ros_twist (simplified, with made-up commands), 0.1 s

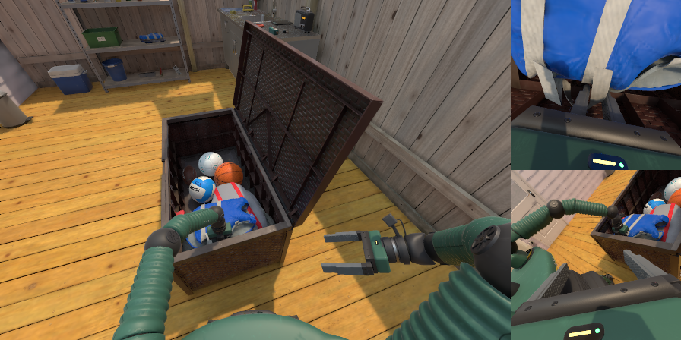R 339 -226 773, 19 86 -46, 84 -39 -38, 110. L 573 147 349, -5 0 -100, 18 -98 0, 25. Base. Camera 114 -5 1354, 70 -3 -71, -4 -100 0

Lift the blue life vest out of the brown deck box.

right_twist: {linear: {x: 0.014, y: -0.005, z: 0.007}, angular: {x: 0.07, y: -0.04, z: -0.04}}
right_gripper: {position: 0.110}
left_twist: {linear: {x: 0.016, y: 0.006, z: 0.059}, angular: {x: 0.02, y: -0.07, z: 0.02}}
left_gripper: {position: 0.000}
cmd_vel: {linear: {x: 0.000, y: 0.000}, angular: {z: 0.00}}
